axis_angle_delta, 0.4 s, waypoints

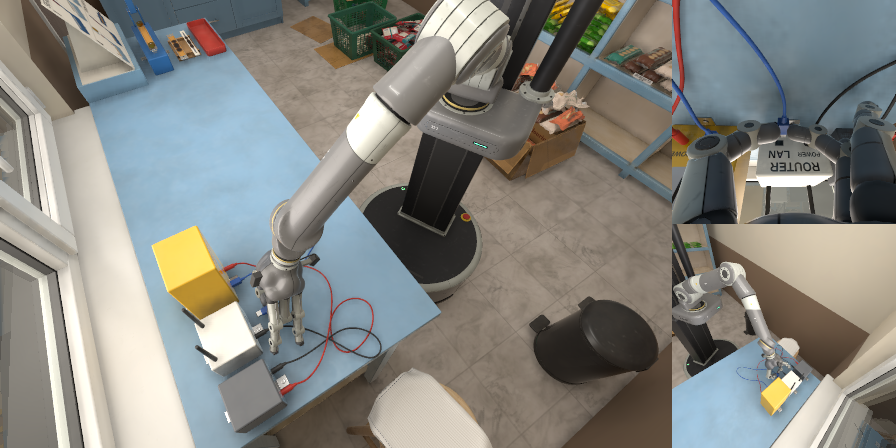R 760 -162 796, 39 -13 -91, 41 91 5, 7, tips 0 -17 158, 30 103 173, 0 14 160, -30 94 176. Camera 896 117 1561, -46 -30 -84, -53 85 0

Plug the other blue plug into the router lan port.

position: 0.6 -0.4 -0.2; rotation: -0.71 -0.66 0.25 0.3; gripper: 0.0; thumb: 0.0 1.3 -0.8; index: 0.0 0.5 -0.4; middle: 0.0 -2.0 -1.2; ring: 0.0 0.0 0.0
